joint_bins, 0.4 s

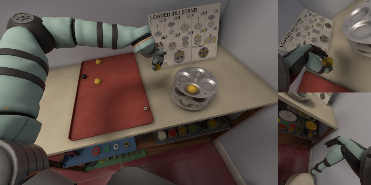R joints 41 134 -76 144 23 -15 98, 303 -409 72, -7 6 -100, 100 -2 -7, 81, tips 13 -10 103, 18 89 104, 3 90 105. L joints 105 60 -94 99 -128 60 -135, 610 138 134, 0 0 -100, -97 23 0, 29, tips 13 -18 104, 20 -59 105, 5 -59 105. Torso joints 178. Base. Head 22 41. Camera 178 31 507, 54 28 -79, 36 -93 -8

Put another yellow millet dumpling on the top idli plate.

128 128 128 128 128 128 128 255 128 128 128 128 128 128 128 128 128 144 77 137 90 154 130 96 43 128 128 128 128 128 128 128 128 128 128 128 128 128 128 128
